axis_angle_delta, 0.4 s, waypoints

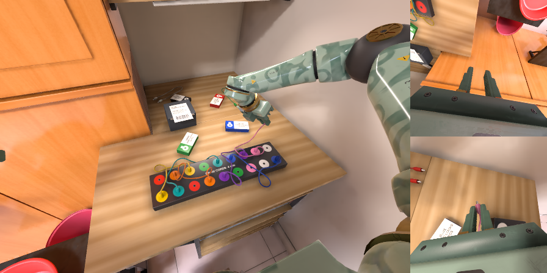R 531 -406 78, -10 -64 -76, -91 -25 34, 11. L 452 274 266, 50 0 -87, 0 100 0, 26. Base. Head -20 47. Camera 180 -27 481, 64 -24 -73, -34 -94 0

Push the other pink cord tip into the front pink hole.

right position: -2.5 2.6 2.0; rotation: 0.09 0.66 0.74 28.1; gripper: 0.0
left position: 0.0 0.0 0.1; rotation: -0.25 -0.88 0.40 0.2
